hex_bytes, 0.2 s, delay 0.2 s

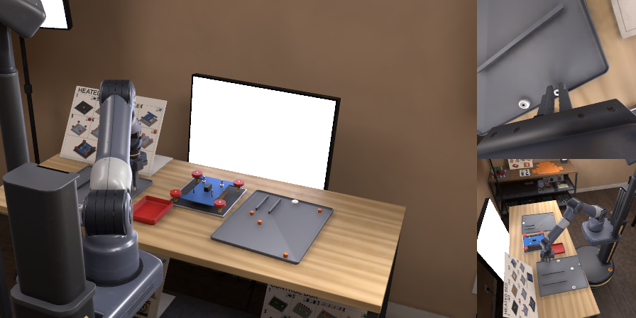R -351 945 1801, 0 100 -1, 61 1 79, 11. Base. Camera 976, 1 42 91, 100 -3 0

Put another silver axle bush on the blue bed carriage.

6938CE6D47FB802936FFF800800800
